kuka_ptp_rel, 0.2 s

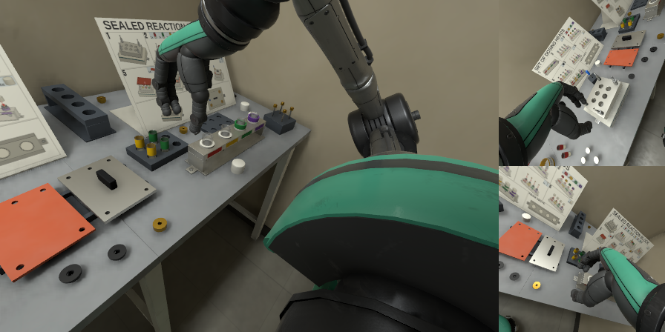R joints 69 82 -13 140 87 -104 59, 382 -271 227, 0 1 -100, 99 -15 0, 46, tips 15 16 124, 24 77 125, 6 77 125, -10 40 66, -21 39 59. L joints 101 85 -49 125 107 -84 10, 413 260 248, 0 0 -100, -83 56 0, 37, tips 15 -21 124, 23 -73 126, 6 -73 125, -10 -40 66, -22 -39 60. Torso joints 161. Base. Head -55 32. Camera 154 -74 391, 35 -69 -63, -80 -57 19

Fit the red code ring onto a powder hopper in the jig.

R: PTP_REL {A1 0.04, A2 -0.15, A3 -0.12, A4 -0.07, A5 -0.14, A6 -0.08, A7 -0.03}
R: GRIP(45.7)
L: PTP_REL {A1 -0.03, A2 -0.09, A3 -0.04, A4 -0.08, A5 -0.07, A6 0.00, A7 -0.01}
L: GRIP(37.6)
SET_base({forward -4.0, left -0.5, turn_left -7.00})
